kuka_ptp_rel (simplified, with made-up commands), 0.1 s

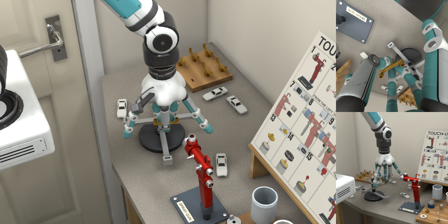R joints 15 11 133 1 36 -83, 425 -94 150, 1 1 -100, 39 92 1, 9, tips 0 -13 147, 90 -29 145, 7 10 146, -7 10 146, -98 -32 142. Torso joints 759. Base. Camera 68 -989 1030, 28 70 -66, 91 -41 -4

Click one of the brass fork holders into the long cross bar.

PTP_REL {A1 0.11, A2 2.16, A3 0.06, A4 -0.07, A5 -2.17, A6 -1.69}
GRIP(0.0)
